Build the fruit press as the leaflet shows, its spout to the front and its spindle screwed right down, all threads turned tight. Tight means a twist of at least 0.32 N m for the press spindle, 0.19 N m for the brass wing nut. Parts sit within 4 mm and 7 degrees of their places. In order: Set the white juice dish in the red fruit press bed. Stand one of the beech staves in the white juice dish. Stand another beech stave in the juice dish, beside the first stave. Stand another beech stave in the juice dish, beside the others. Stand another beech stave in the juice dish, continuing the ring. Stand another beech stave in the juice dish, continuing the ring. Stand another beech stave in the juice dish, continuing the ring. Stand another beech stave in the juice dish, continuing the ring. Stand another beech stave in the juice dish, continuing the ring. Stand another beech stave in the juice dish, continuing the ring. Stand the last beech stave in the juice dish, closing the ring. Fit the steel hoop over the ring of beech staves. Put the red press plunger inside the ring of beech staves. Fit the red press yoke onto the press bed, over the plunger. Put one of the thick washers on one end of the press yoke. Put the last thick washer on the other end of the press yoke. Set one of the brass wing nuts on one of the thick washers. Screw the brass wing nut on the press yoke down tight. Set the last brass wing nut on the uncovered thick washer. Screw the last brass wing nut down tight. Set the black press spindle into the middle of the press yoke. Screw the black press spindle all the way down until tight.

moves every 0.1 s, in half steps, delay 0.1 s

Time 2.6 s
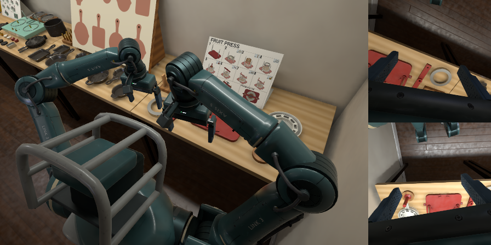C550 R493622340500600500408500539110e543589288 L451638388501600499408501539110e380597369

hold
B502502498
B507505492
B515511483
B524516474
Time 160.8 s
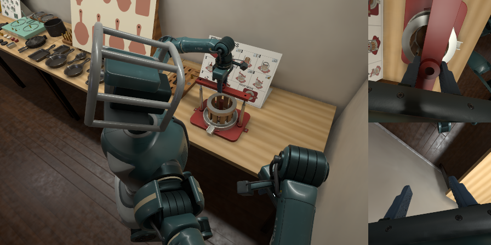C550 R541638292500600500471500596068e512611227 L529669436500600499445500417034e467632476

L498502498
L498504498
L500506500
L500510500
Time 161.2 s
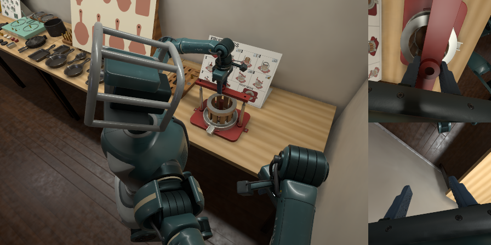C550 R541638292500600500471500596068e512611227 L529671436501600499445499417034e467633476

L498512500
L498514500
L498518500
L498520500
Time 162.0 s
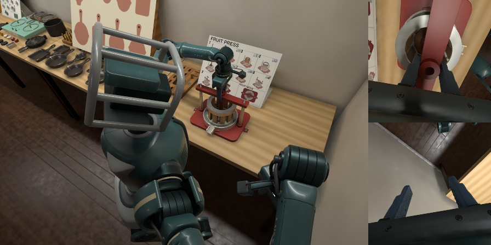C550 R541638291500600500471500596068e512611227 L529679436501600499445500417034e466636476

hold
L498510500500500500540
hold
hold
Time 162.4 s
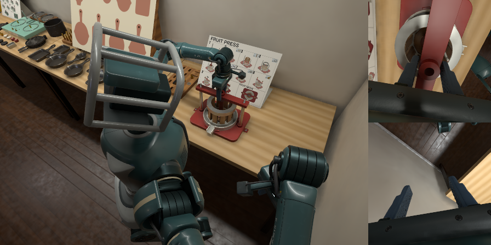C550 R541638292500600500471500596068e512611227 L529680436501600499445499417049e465637477

hold
hold
hold
hold
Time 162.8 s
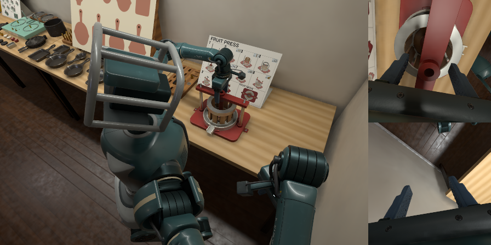C550 R541638291500600500471500596068e512611227 L529680436501600499445499417074e465637477

hold
L500504500500512500500
L502510500502532500500
L502516500502550502500e504500499
L500520498502558502500e504502499
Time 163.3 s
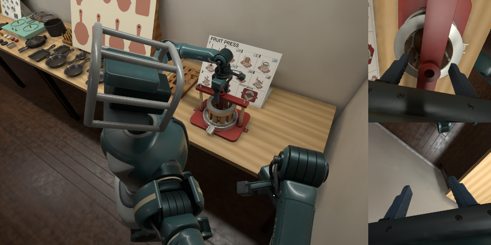C550 R541638292500600500471500596068e512611227 L529682436501600499433500426074e466637476

L500524498502560500500e500504500
L500530498500558500500
L502532500500544500500
L500534500
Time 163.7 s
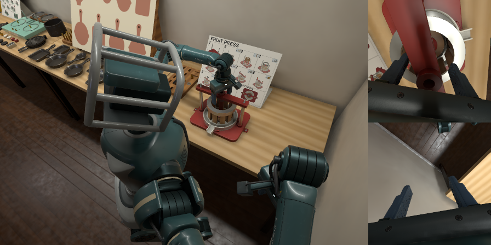C550 R541638291500600500471500596068e512611227 L529687436500600500408500460074e466639476

L500528500500506500500
hold
L500502500500500500517
hold
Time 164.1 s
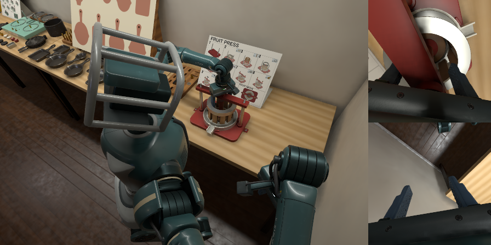C550 R541638292500600500471500596068e512611227 L529692436500600500406500465074e466640476

hold
hold
hold
hold
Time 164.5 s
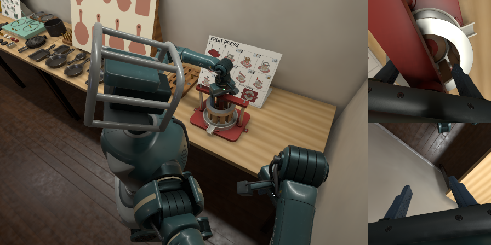C550 R541638292500600500471500596068e512611227 L529692436500600500406500465086e466640476

hold
hold
hold
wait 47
L500500500500500500490
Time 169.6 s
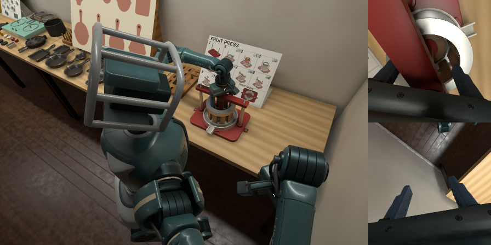C550 R541638292500600500471500596068e512611227 L529692436500600500406500465086e466640476

hold
hold
hold
L500488500
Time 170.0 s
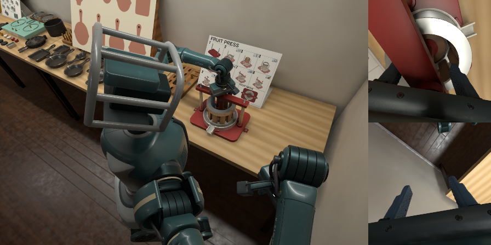C550 R541638291500600500471500596068e512611227 L529692436500600500406500465076e466640476

L500466500
L502438500
L500420500
L498420514500504500500
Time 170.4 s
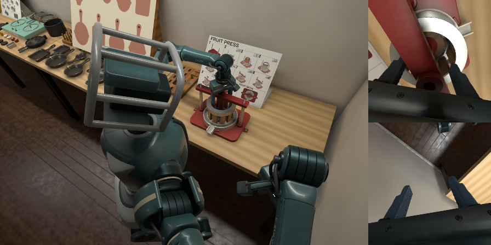C550 R541638291500600500471500596068e512611227 L529683436500600500406500465076e467636476

L492434535500512500500
L482456568500524502500
L474480599500534502500
L469496618500542500500
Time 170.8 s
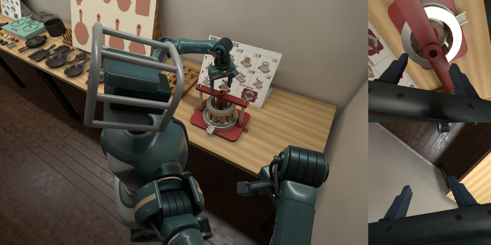C550 R541638291500600500471500596068e512611227 L527670446500600500403500477076e459634478

L466502624502544500500
L462502623502544500489
L457500618500544502500
L453500605500542502475
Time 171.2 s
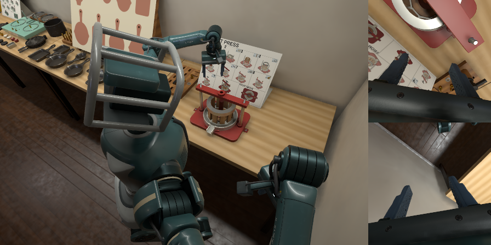C550 R541638291500600500471500596068e512611227 L519670471500600500400500508070e446636479

L451502591502538500500
L450512576502534500482
L449526568502530500500
L453544557500526500496
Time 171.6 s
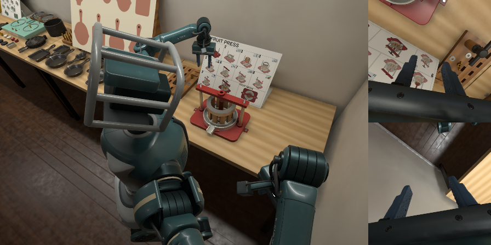C550 R541638291500600500471500596068e512611227 L509672490500600500406500534039e436637478

L460560544500520502500
L465570534500516500500
L468574529502514500500
L469572525502514500500
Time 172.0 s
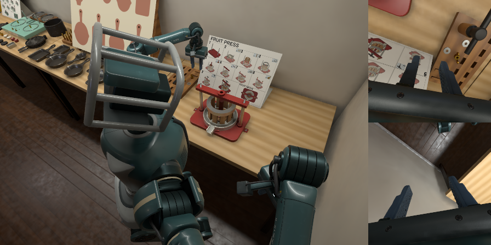C550 R541638291500600500471500596068e512611227 L501685499500600500412500547037e428638477

L469572525500514500500
L469572527500514500500
L469574527500514500500
L473566524500512500500
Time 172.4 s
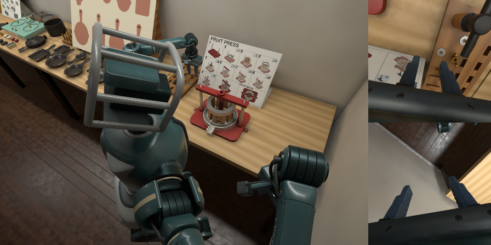C550 R541638291500600500471500596068e512611227 L494700505500600500417500556037e425638476

L478554520500510500500
L485534514500506500500
L493516505
hold
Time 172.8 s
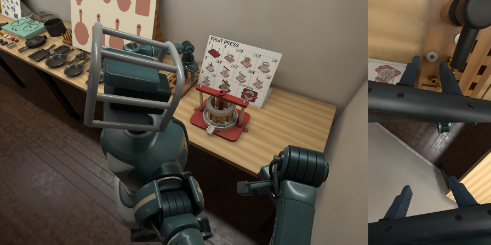C550 R541638292500600500471500596068e512611227 L490710508500600500421500561037e424638476

hold
hold
L500510502
L498520502
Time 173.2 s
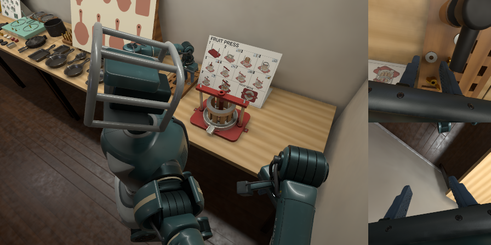C550 R541638291500600500471500596068e512611227 L490711508500600500420500561037e424638476

L498526502
L498526502
L498526502500502500500
L498522502500502500463
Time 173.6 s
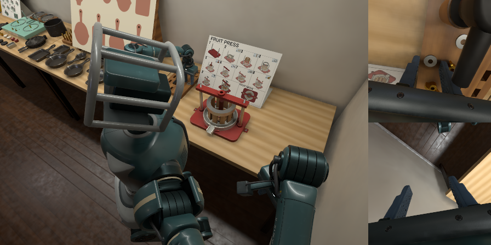C550 R541638291500600500471500596068e512611227 L489717509500600500421500561037e426639476

L500512502
hold
L498506502
hold
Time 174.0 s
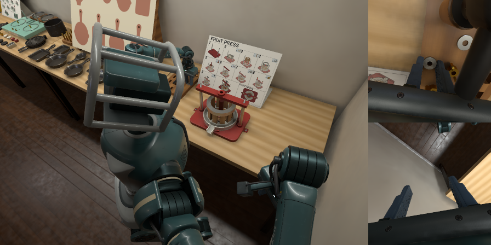C550 R541638291500600500471500596068e512611227 L490718509500600500421501561023e426639477

hold
L498502502
L498484502
L502464498
L532450479
L562452460500498500500
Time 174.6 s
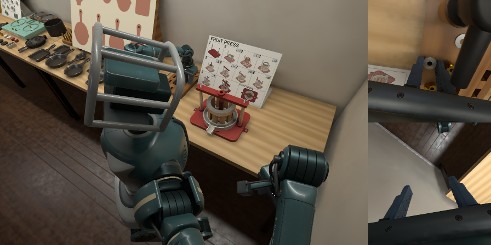C550 R541638292500600500471500596068e512611227 L490713508500600500421500561023e425638476

L585452446
L592452441500498500500
L592452441
L594452440500498498500
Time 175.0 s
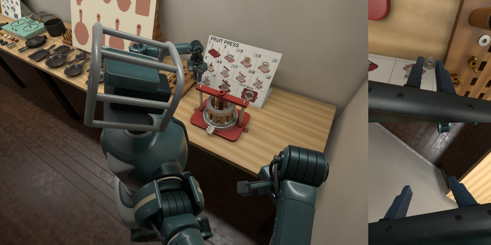C550 R541638291500600500471500596068e512611227 L507703497500600500420500560023e437641479

L594454440
L590454441500498500500e581498500
L585454434500496500500
L580450427
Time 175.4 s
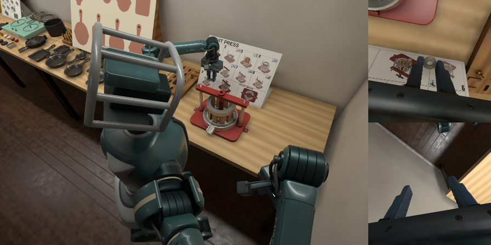C550 R541638292500600500471500596068e512611227 L527693484500600500419500559023e454641479

L569452419
L561450409500498500500
L546454403
L539452397500498498500
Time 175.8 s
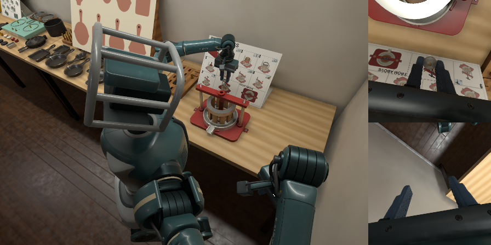C550 R541638292500600500471500596068e512611227 L541682466500600500418500557023e469639476

L533454396e557480478
L533452394498498500500e564476473
L531454394e564476469
L530454398498498500500e563466465
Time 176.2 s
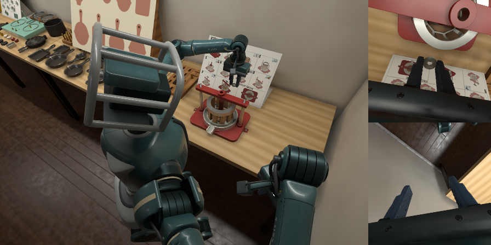C550 R541638291500600500471500596068e512611227 L548671442500600500417500556023e481635470

L527456403500498500500e558456462
L526464413500498500500e549458462
L519484440e534470471
L510502467e515484486
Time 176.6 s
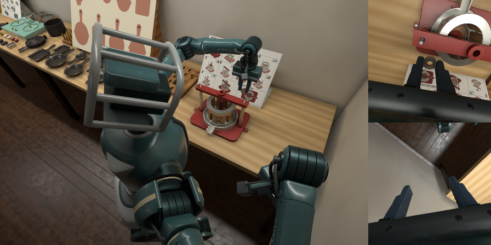C550 R541638291500600500471500596068e512611227 L553664425500600501417500556023e492626463

L502508486
hold
hold
hold
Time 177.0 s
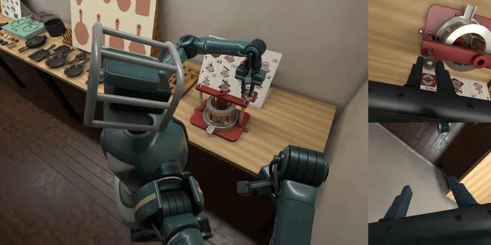C550 R541638292500600500471500596068e512611227 L554665422500600500417500555023e493626462

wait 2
L500510498
L499518496502500498500
L497522493
L495522493502500498500
L497520495
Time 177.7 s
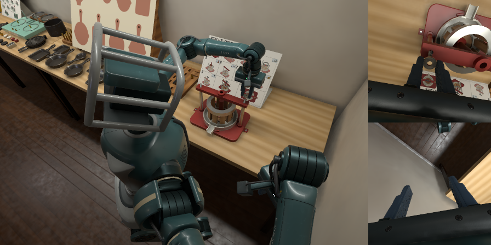C550 R541638291500600500471500596068e512611227 L554669421501600501417500555023e492628463

L498516498
L500512500
L500514500
L502516502
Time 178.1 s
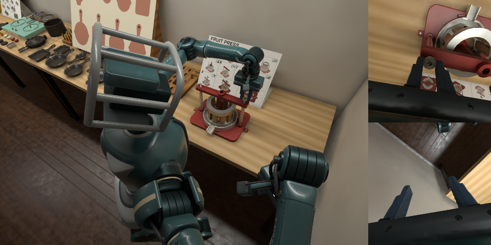C550 R541638291500600500471500596068e512611227 L553672421501600502417500555023e492629463

L502518502
L502518502
L502516502
L502510502
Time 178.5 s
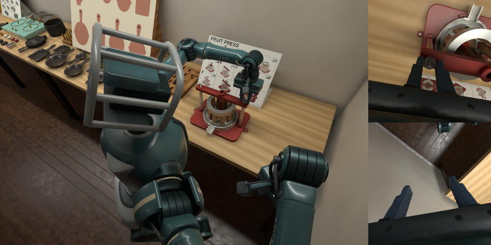C550 R541638291500600500471500596068e512611227 L553675421501600502417500555023e492631463

hold
hold
L500504502500500500511
hold
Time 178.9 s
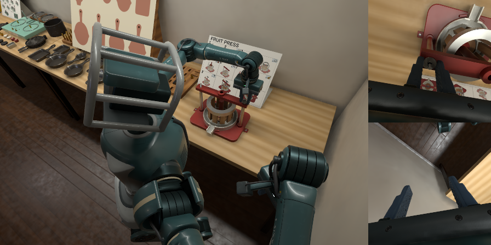C550 R541638291500600500471500596068e512611227 L553676421501600501417500555031e492631463

hold
L502504498
L502492498
L500470498
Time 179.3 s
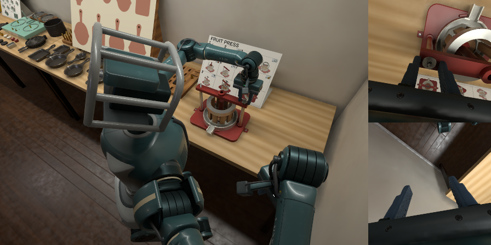C550 R541638291500600500471500596068e512611227 L553675421501600501417500555034e492631463

L491448506498492500500
L474442522496480501500
L449456546491464505500
L425478568486446508500
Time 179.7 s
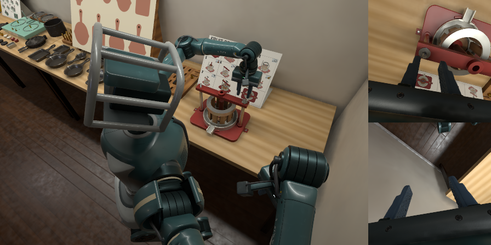C550 R541638291500600500471500596068e512611227 L548665425500600498410500543034e487627467

L413494580483436505500
L408500583481434503500
L410500582481434503500
L410500583480432500500
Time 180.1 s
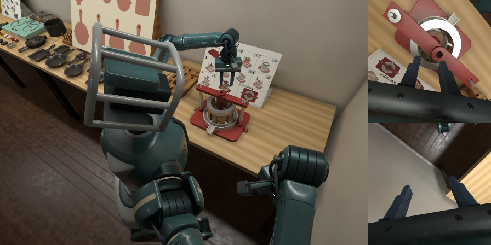C550 R541638292500600500471500596068e512611227 L529664443501599485400501497034e462631477

L412500584480432496500
L414500586483432495500
L415500587483432493500
L415500588483432491500
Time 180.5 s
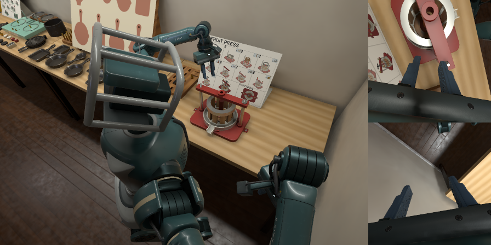C550 R541638291500600500471500596068e512611227 L511664461515596475414501449034e431636478

Re500500500 L415500587486434489503e376524464
L417498589488434488500e386530455
L417498591488432486500
L417500591490432486500
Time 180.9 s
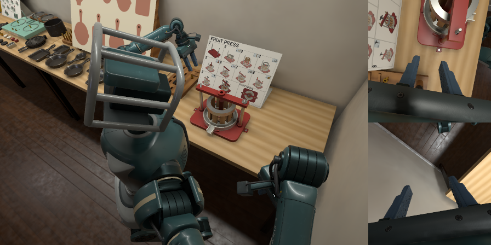C550 R541638291500600500471500596068e512611227 L493664479536591478448500414037e407641469

L414502594495432485500
L416504595497434483500e429524443
L424518586499440484500e444528447
L437538570499452486500e454526451
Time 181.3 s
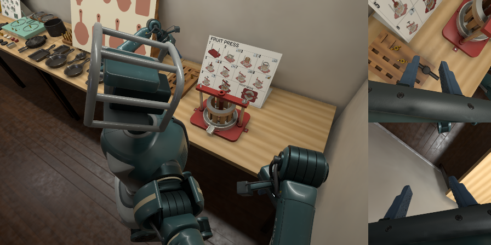C550 R541638291500600500471500596068e512611227 L476665499553585497494500400037e392646457

L457558549499466492500e466520461
L472572532501478496500e475518469
L485580516502488498500e484520477
L495582505e489520482
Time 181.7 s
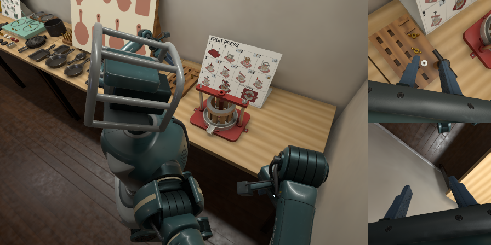C550 R541638291500600500471500596068e512611227 L469679506557582507513500401037e386650450

L500584500e494520487
L500584498
L498584500
L498584500
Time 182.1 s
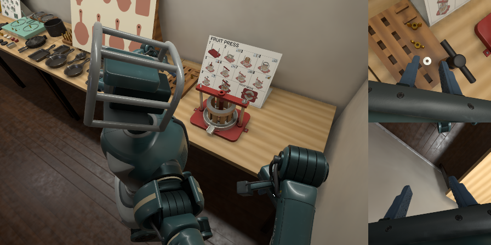C550 R541638291500600500471500596068e512611227 L469700507557582508513500401037e386654448

L500576500e504520499
L500560500
L500538500
L500516498
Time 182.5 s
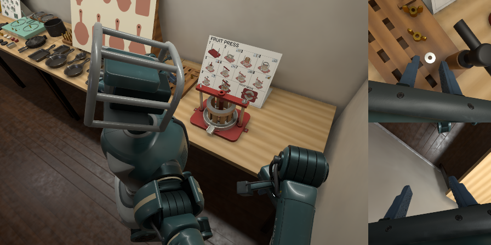C550 R541638292500600500471500596068e512611227 L469710507557582508513500401037e386657448

hold
L500500500
hold
L504502501
L514504500
